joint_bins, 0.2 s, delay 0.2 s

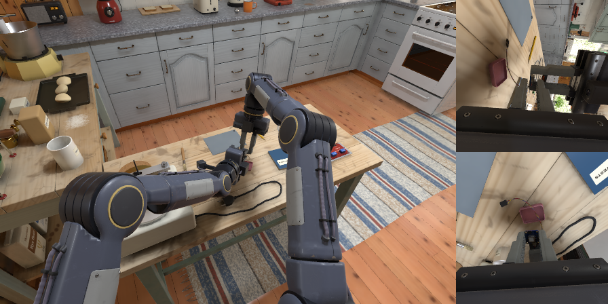R joints 17 56 3 38 -10 97 37, 582 -357 903, -22 26 -94, -77 -64 0, 22. L joints -40 73 6 73 5 -22 64, 559 -335 906, 61 -72 -34, 22 -26 94, 14. Torso joints 461. Camera 49 -37 1479, 66 -31 -69, -42 -91 0

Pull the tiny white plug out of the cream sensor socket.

128 128 128 128 128 128 128 0 128 128 128 127 128 129 128 1 128
